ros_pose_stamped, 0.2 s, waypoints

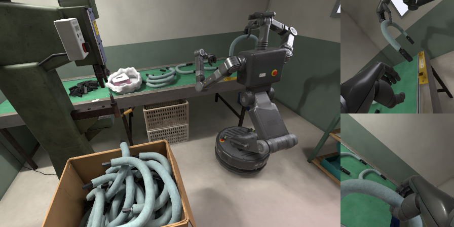R 469 -168 1159, 31 0 -95, 95 0 31, 26, tips 16 25 124, 21 65 125, 4 66 125, -12 67 121, -28 64 109. L 439 172 958, 15 -40 -91, -31 85 -42, 32, tips 15 -24 124, 21 -70 125, 4 -70 125, -13 -71 121, -28 -72 109. Base. Camera -1004 948 1494, 80 -17 -57, -25 -97 -7
right_pose: {position: {x: 0.4693, y: -0.1679, z: 1.1592}, orientation: {x: 0.699, y: 0.697, z: 0.112, w: 0.111}}
right_gripper: {position: 0.0255}
right_thumb: {thumb_x: 0.0156, thumb_y: 0.0251, thumb_z: 0.1240}
right_index: {index_x: 0.0209, index_y: 0.0651, index_z: 0.1251}
right_middle: {middle_x: 0.0045, middle_y: 0.0660, middle_z: 0.1246}
right_ring: {ring_x: -0.0124, ring_y: 0.0668, ring_z: 0.1209}
right_little: {little_x: -0.0277, little_y: 0.0644, little_z: 0.1091}
left_pose: {position: {x: 0.4390, y: 0.1722, z: 0.9580}, orientation: {x: -0.172, y: 0.961, z: -0.214, w: 0.037}}
left_gripper: {position: 0.0315}
left_thumb: {thumb_x: 0.0150, thumb_y: -0.0235, thumb_z: 0.1244}
left_index: {index_x: 0.0209, index_y: -0.0702, index_z: 0.1252}
left_middle: {middle_x: 0.0044, middle_y: -0.0699, middle_z: 0.1250}
left_ring: {ring_x: -0.0127, ring_y: -0.0708, ring_z: 0.1213}
left_little: {little_x: -0.0280, little_y: -0.0721, little_z: 0.1093}
base: {forward: 0.0000, left: 0.0000, turn_left: 0.000}

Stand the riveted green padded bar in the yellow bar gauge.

right_pose: {position: {x: 0.4700, y: -0.1685, z: 1.1594}, orientation: {x: 0.700, y: 0.697, z: 0.111, w: 0.112}}
right_gripper: {position: 0.0110}
right_thumb: {thumb_x: 0.0160, thumb_y: 0.0351, thumb_z: 0.1223}
right_index: {index_x: 0.0206, index_y: 0.0593, index_z: 0.1237}
right_middle: {middle_x: 0.0037, middle_y: 0.0639, middle_z: 0.1232}
right_ring: {ring_x: -0.0124, ring_y: 0.0663, ring_z: 0.1215}
right_little: {little_x: -0.0277, little_y: 0.0643, little_z: 0.1091}
left_pose: {position: {x: 0.4395, y: 0.1717, z: 0.9579}, orientation: {x: -0.172, y: 0.961, z: -0.214, w: 0.037}}
left_thumb: {thumb_x: 0.0152, thumb_y: -0.0241, thumb_z: 0.1243}
left_index: {index_x: 0.0212, index_y: -0.0702, index_z: 0.1252}
left_ring: {ring_x: -0.0127, ring_y: -0.0699, ring_z: 0.1212}
left_little: {little_x: -0.0280, little_y: -0.0718, little_z: 0.1093}
base: {forward: -0.0039, left: -0.0061, turn_left: -0.029}
